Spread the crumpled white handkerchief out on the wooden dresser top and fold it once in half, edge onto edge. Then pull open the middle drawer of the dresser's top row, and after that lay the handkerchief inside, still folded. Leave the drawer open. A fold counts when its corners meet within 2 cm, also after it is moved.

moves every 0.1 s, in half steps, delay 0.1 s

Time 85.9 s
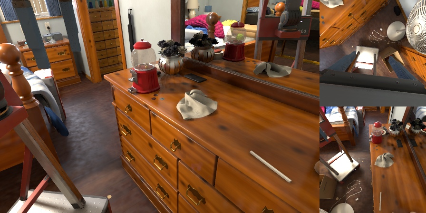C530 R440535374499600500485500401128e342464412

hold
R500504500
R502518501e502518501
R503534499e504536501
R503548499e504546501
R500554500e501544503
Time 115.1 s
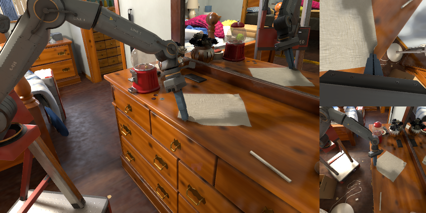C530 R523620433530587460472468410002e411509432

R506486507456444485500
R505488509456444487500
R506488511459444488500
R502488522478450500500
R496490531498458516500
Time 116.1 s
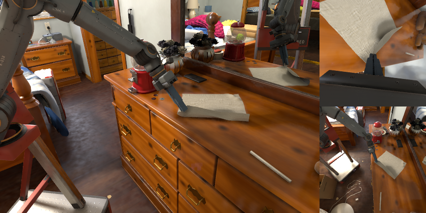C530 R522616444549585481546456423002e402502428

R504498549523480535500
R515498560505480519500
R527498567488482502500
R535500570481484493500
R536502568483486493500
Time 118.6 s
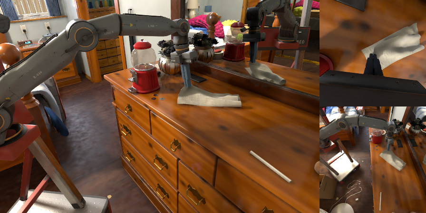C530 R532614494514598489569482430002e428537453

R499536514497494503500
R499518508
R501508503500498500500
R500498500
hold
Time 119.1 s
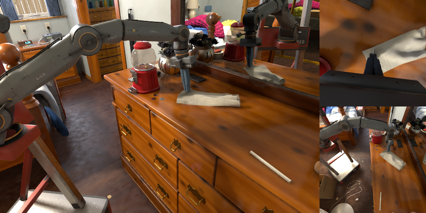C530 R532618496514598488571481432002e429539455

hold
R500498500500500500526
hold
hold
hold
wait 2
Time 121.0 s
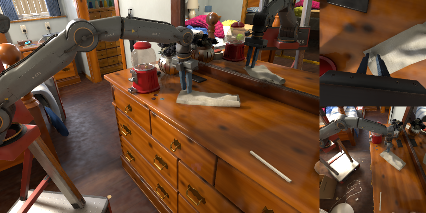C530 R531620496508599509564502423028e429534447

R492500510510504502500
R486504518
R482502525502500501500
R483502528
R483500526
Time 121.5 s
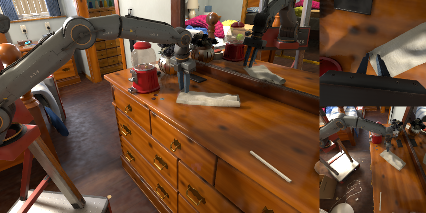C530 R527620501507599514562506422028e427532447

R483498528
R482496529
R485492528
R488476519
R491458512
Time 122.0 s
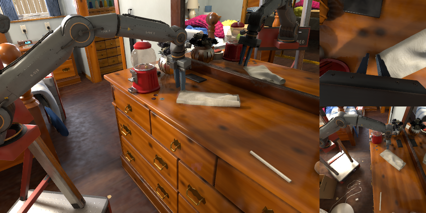C530 R523618507507599513562506422028e425530450

R495452507
R499458504
R499474502
R498490499
hold
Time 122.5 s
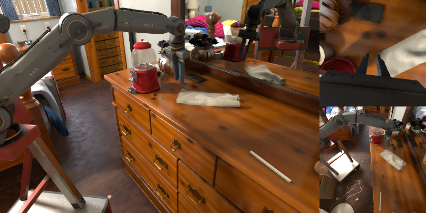C530 R523609508507599514562506422028e424529450

hold
R521494489500510496503
R544488475499520491507
R569482461498530488500
R584478451498536484511
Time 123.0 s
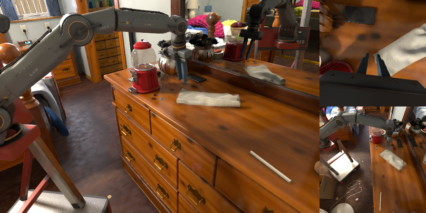C530 R528608505513598512555503416028e425529449

R595478445497542481500
R595478445497544481503
R596490448497544480500
R594494447500542474500
R590502452500540468500
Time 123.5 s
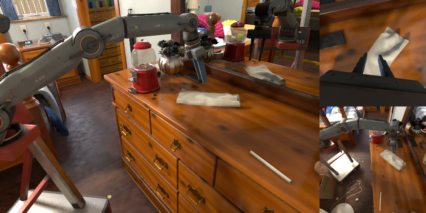C530 R555603489534594500515495401042e434543448

R587508453501538464500
R587512453500538461500
R586516452500540461500
R580522456502538462500
R572524460501534464500
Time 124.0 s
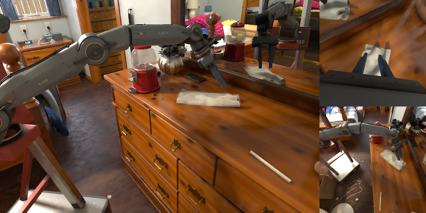C530 R578607477559579485478497402042e438549448

R552532471499524476500
R534542485499510487500
R518542492498502493500
R510540495
R504526500
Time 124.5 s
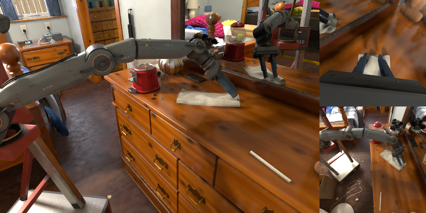C530 R586616473567571477468500405042e441559449

hold
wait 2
R500500500500500500484
R500502500500500500470
hold
hold
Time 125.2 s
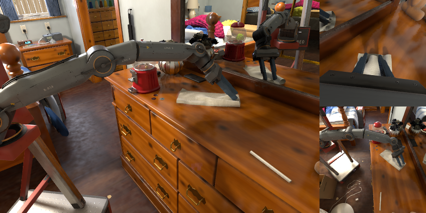C530 R586618472567571477468500405042e441559449

hold
hold
hold
R500500500500500500494
R500500500500500500494
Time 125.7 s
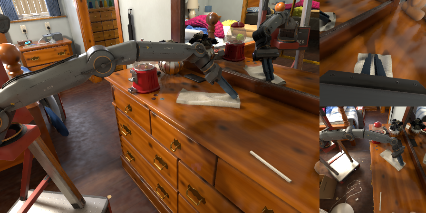C530 R586618472567571477468500405003e441559449

R500500500500500500495
hold
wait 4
R503488508497498492500
R509476516495494485500
R512476529496490483500
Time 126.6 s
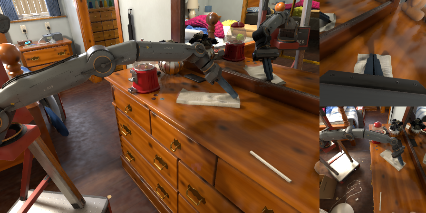C530 R587616474569568477469500405002e440557449

R515488532497488486500
R515500534496490488500
R514500529498492488500
R510502519498494493500
hold
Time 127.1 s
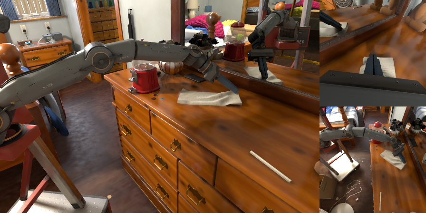C530 R591614481579559482477500403002e439557452

hold
hold
hold
R499500502500500500520
R500500504500500500522
R502500507
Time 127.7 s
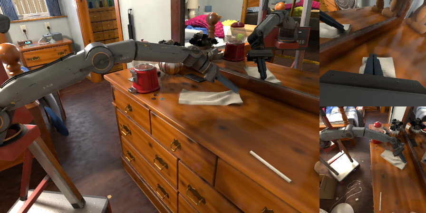C530 R591614482579559482478500402002e439557452

R500496506
R491478505
R480458501501500503505
R460446497501496509500
R443446492502492518506
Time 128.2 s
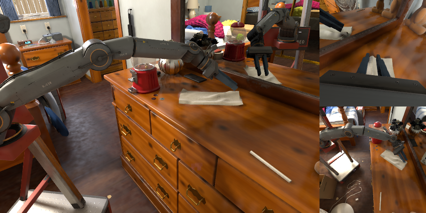C530 R588609483578560483478500402027e438554452

R425444488502488527500
R415450486504484534506
R409450486503484536500
R413454487502484533500
R428464491502488529500
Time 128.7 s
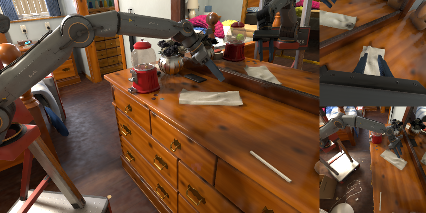C530 R565594479561579493492498400039e425527443

R448474490502492522500
R474488496501494513500
R490494498500498504503
hold
hold
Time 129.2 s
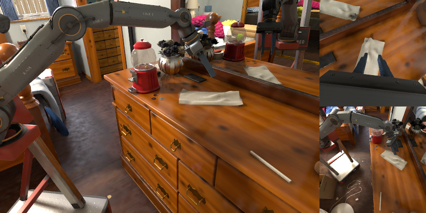C530 R558590478553585496496498400039e423523441

hold
hold
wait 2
R484510509505510509492
R465524518510522517484
R452532528515530523500
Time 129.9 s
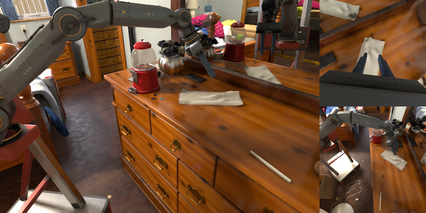C530 R557591479551586496494499400042e423524442

R450532530516534526475
R446536533518534526500
R446536533518534526492
R446534533516534526500
R449534531515534527491
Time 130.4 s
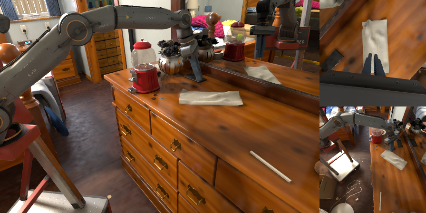C530 R543601488528596497460509409009e427530446

R450532530516534526500
R457536528516532524500
R462542526511520515500
R470554522
R476552523
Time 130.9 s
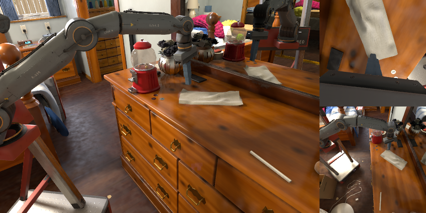C530 R531611495510599504437509423000e428533448

R484550519
R489544517
R492536514
R494522509
hold
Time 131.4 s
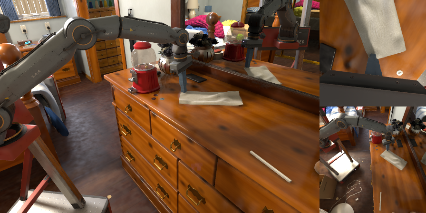C530 R527622500510599504438510422000e427533450

R500506500499500502500
hold
hold
R500486500
R506464500501498498500
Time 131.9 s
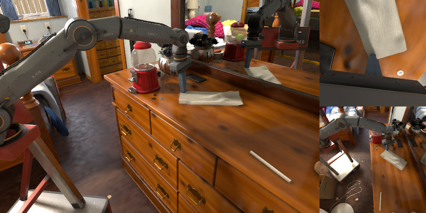C530 R527622500510599504438509422000e427534450

R526440493499490491500
R549434485496484483500
R565434483494478476500
R567440483495476474500
R557452486495480479500
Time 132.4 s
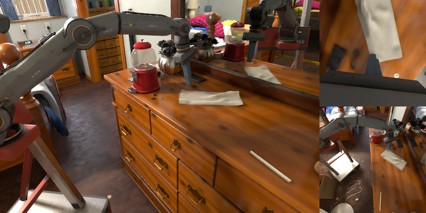C530 R536609498519598503447513416000e427533449

R540466490496486483500
R521484495
hold
hold
R500498500
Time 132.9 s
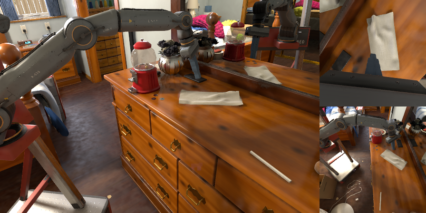C530 R545601495530595503459516410000e428533448

hold
R504500500499498497510
R524506492495494491507
R552510484490490483510
R581514474485486473500
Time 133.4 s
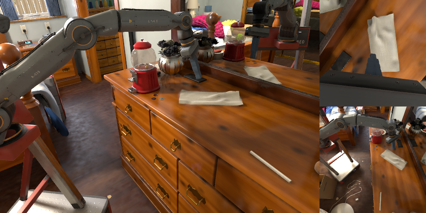C530 R549602494534594502462516409000e429535448

R601514469482482465506
R611518464479480460500
R615516466479480460517
R612514467479480460500
R606514471479482460503
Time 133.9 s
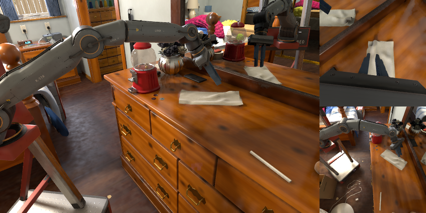C530 R576606486562579495482508402021e435545448

R587510476484484466500
R562506484488488476500
R532500489494494487500
R512500498
hold
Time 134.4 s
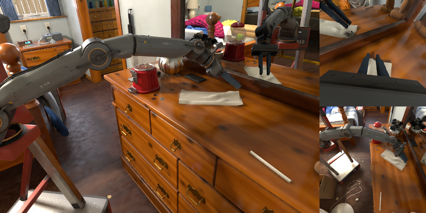C530 R592608482577563495494500400024e439552447

hold
R499514497
R500530494
R500536489
R499530487
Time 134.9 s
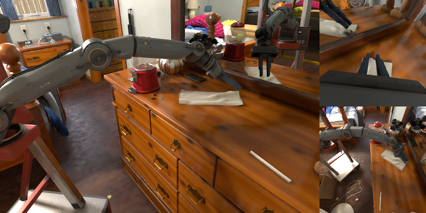C530 R592612481577563495493500400024e440552446

R498526488
R499526491
R498526493
R498524493
R498516493
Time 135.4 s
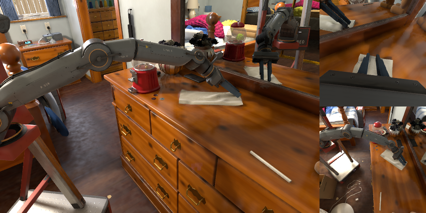C530 R592619478578563495493500400024e440552445

hold
hold
R500504500
R500504500500500500507
R501504503
R502506505499500502514
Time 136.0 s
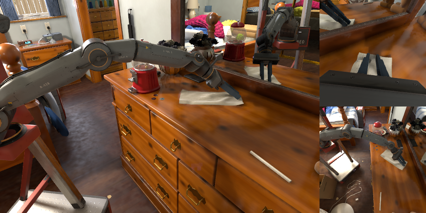C530 R592620478578563495494501400024e440552445

R503506508
R503504510500500500520
R501504509
R501506509500500500508
R503506510
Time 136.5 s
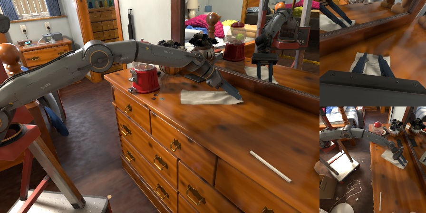C530 R592620480578563495493501400052e440554446

R503504510499500502500
hold
hold
R499504502500500500497
R499504502500500500496
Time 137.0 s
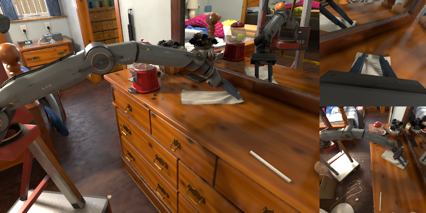C530 R593620481578563495493500400052e441556447

R499504502500500500509
R499504502500500500490
R499504502501500503490
R499504502501500503503
hold
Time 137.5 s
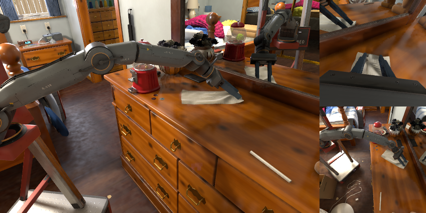C530 R593620481578563495493500400042e441556447

hold
R500504500500500500500
hold
hold
hold
R500484500
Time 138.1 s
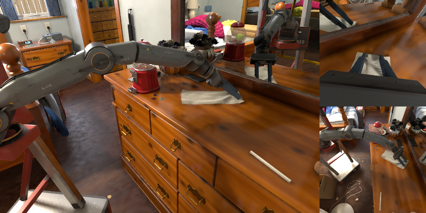C530 R593620481578563495493500400051e441556447

R496464500501500503497
R482446502502504505500
R467442502505510510493
R452440502507514514500
R444440501510516517497
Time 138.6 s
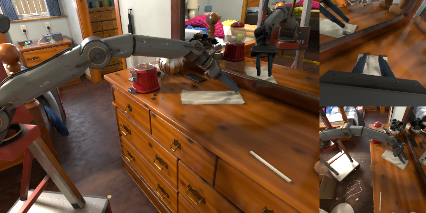C530 R587608482573568492487503401045e437548447

R450452502509516516500
R463470501506512513500
R480486501
R492490499501502503500
hold
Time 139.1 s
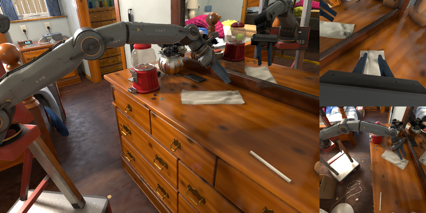C530 R578600482567574490479506403041e434542448

hold
R504510517499500497500
R506520535500500494500
R508534557499500491500
R510536568498500488500
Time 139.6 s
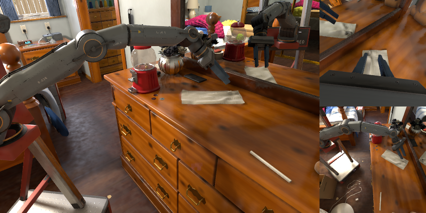C530 R579603488569572490478507403041e435546451

R511544575499500487500
R511536571501498487500
R508530555500498489500
R506522539499500491500
R503510520
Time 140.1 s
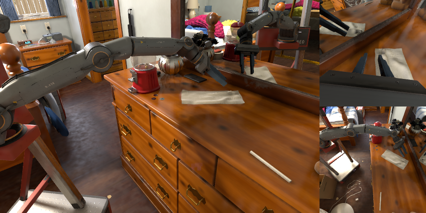C530 R581612503575565489480508402041e436558459

hold
hold
hold
R500496500500500500460
R501492496500498500460
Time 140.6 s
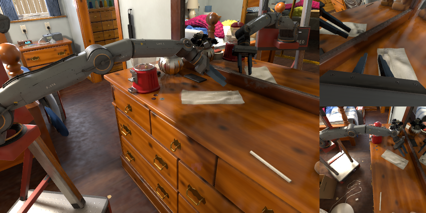C530 R582613505576564489480508402041e436561461

R502494477497494501460
R504498452494492500500
R501502432491488501500
R500504425490486503479
R502510436493488502500
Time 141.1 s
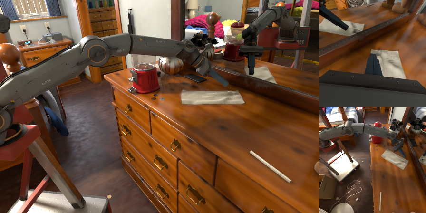C530 R582613492576564492488502401000e435547453

R502520462496492500500
R501524487
R501524503
R501526509
R501524509
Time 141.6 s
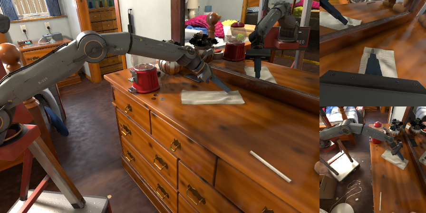C530 R583618488577564494492500400000e435546450

R500514504
hold
hold
hold
R501480503
R501460509
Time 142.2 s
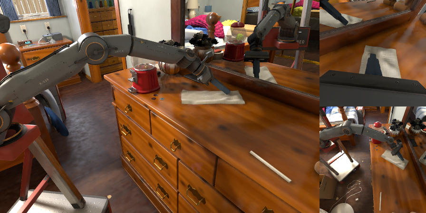C530 R583619489577564494492500400000e435547451

R502454533500502500500
R504466555499504502500
R504476560499506502500
R504482545
R502492527501502498500
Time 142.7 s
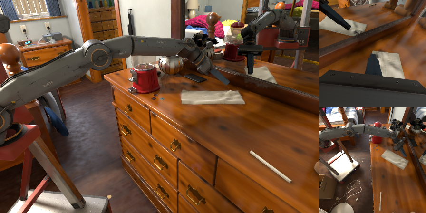C530 R584611501576565491488500401000e437558458

hold
hold
hold
R505502481501498498500
R512506459499496497500
R518508445500496496500
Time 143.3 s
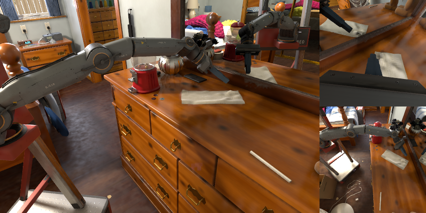C530 R584611501576564491489500401000e437558458

R516514448500496496500
R511518461
R505526483
R504526500
R507524505
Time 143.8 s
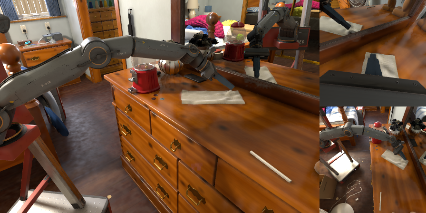C530 R587615490578562493491500400000e437552452

R505522509
R504522506
R503512503
R499504502500498500500
R499486502
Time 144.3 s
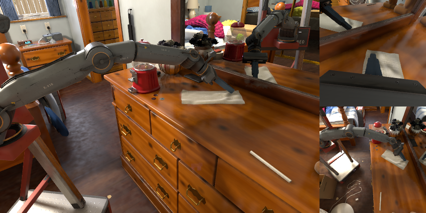C530 R589620491578562493491500400000e439557453

R499468504500500500500
R495458519
R491460535501502503500
R491470539
R492480531499502502500
